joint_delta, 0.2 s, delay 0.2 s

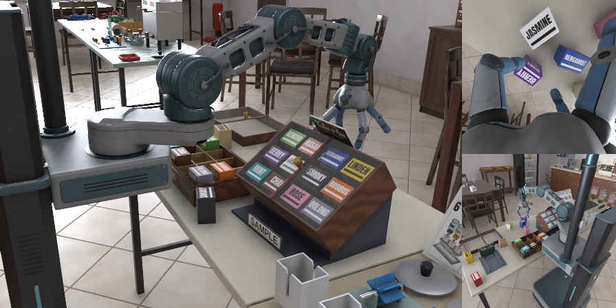R joints 31 -40 61 50 -1 69 -72, 720 -9 120, -1 0 -100, 16 99 0, 78, tips 0 -48 157, 124 0 138, 0 49 158, -124 0 138. Torso joints 585. Base. Camera -165 -1065 594, 40 84 -37, 90 -43 1

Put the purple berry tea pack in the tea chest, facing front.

R437599554400499540416501t500499500i500500500m500500500r500500500 B500500500
